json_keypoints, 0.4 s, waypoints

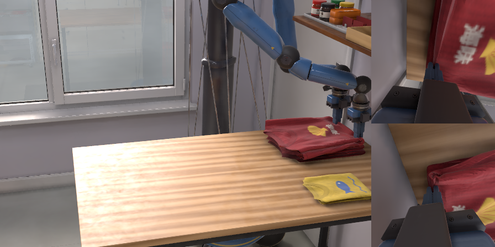R 621 42 67, 5 4 -100, -53 -85 -6, 5. L 474 130 63, 2 1 -100, -52 -85 -2, 3. Base. Camera 1447 -1881 944, -63 67 -39, 72 69 1
{"right": {"points": [615.3, 37.1, 186.6, 628.0, 52.3, 67.6, 614.8, 30.9, 66.1]}, "left": {"points": [471.0, 127.9, 183.2, 467.8, 119.5, 63.0, 480.0, 139.5, 63.6]}, "base": [0.0, 0.0, 0.000]}

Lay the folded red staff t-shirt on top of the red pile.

{"right": {"points": [615.8, 38.3, 179.9, 628.6, 52.8, 61.0, 618.1, 35.9, 59.5]}, "left": {"points": [471.9, 127.1, 180.2, 470.3, 122.5, 59.9, 480.7, 139.5, 60.7]}}
